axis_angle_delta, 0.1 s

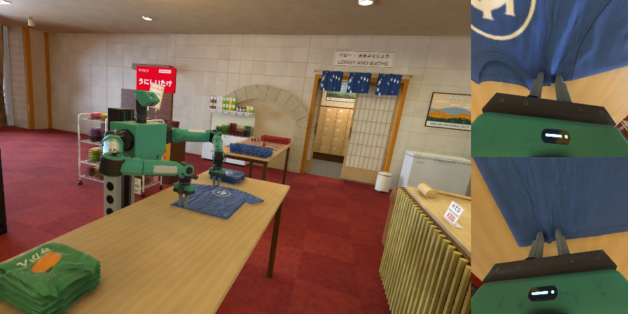R 544 -223 15, 0 0 -100, 100 -1 0, 24. L 544 218 14, 0 1 -100, -100 1 0, 25. Base. Camera 1246 -1415 593, -33 92 -20, 93 35 10

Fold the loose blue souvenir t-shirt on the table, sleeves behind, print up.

right position: 0.2 0.0 -0.2; rotation: 0.09 0.99 -0.04 0.2; gripper: 1.6
left position: 0.2 0.1 -0.3; rotation: 0.59 0.78 0.22 0.1; gripper: 1.6
base: 0.0 0.0 0.0
